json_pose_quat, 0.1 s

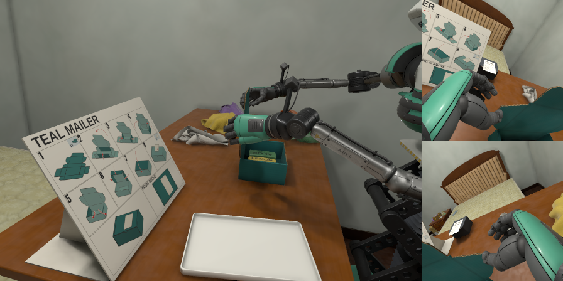R 628 -192 201, 31 85 -42, 94 -34 0, 31, tips 15 24 124, 21 70 125, 4 70 125, -13 70 122, -27 72 110. L 592 192 199, 28 -85 -45, -95 -30 -3, 30, tips 15 -26 124, 21 -70 125, 4 -70 125, -13 -70 121, -27 -72 109. Base. Camera 478 1004 434, 23 -92 -32, -96 -26 5
{"right": {"position": [0.628, -0.192, 0.201], "rotation": [0.309, -0.690, -0.484, -0.441], "gripper": 0.031, "thumb": [0.015, 0.024, 0.124], "index": [0.021, 0.070, 0.125], "middle": [0.004, 0.070, 0.125], "ring": [-0.013, 0.070, 0.122], "little": [-0.027, 0.072, 0.110]}, "left": {"position": [0.592, 0.192, 0.199], "rotation": [0.301, 0.681, -0.511, 0.431], "gripper": 0.030, "thumb": [0.015, -0.026, 0.124], "index": [0.021, -0.070, 0.125], "middle": [0.004, -0.070, 0.125], "ring": [-0.013, -0.070, 0.121], "little": [-0.027, -0.072, 0.109]}, "base": [0.000, 0.000, 0.000]}

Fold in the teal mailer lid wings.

{"right": {"thumb": [0.015, 0.023, 0.124], "middle": [0.004, 0.071, 0.125], "ring": [-0.013, 0.071, 0.122]}, "left": {"position": [0.596, 0.194, 0.201], "rotation": [0.313, 0.690, -0.486, 0.436], "gripper": 0.031, "thumb": [0.015, -0.024, 0.124]}}
